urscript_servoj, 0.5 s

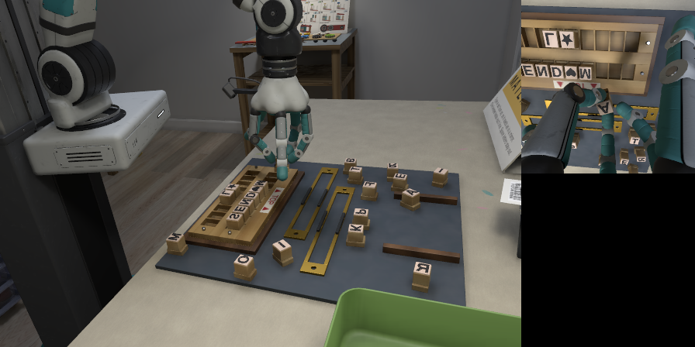R joints 13 13 121 -4 49 -32, 472 -110 86, -6 -5 -100, 93 36 -7, 22, tips 0 -18 146, 106 -35 135, 12 16 146, -12 16 147, -108 -35 133. Torso joints 534. Base. Camera 523 -822 408, -12 89 -45, 99 8 -10
servoj([0.2296, 0.2228, 2.1046, -0.0751, 0.8605, -0.5527])
rq_move(219)
set_thumb([0.000, -0.018, 0.146])
set_index([0.106, -0.035, 0.135])
set_middle([0.012, 0.016, 0.146])
set_ring([-0.012, 0.016, 0.147])
set_little([-0.108, -0.035, 0.133])
set_torso([0.534])
set_base([0.000, 0.000, 0.0000])

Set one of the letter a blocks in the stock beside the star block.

servoj([0.2916, 0.0848, 2.3077, -0.1041, 0.8457, -0.2639])
rq_move(222)
set_thumb([0.000, -0.017, 0.147])
set_index([0.110, -0.036, 0.131])
set_ring([-0.010, 0.015, 0.146])
set_little([-0.111, -0.036, 0.131])
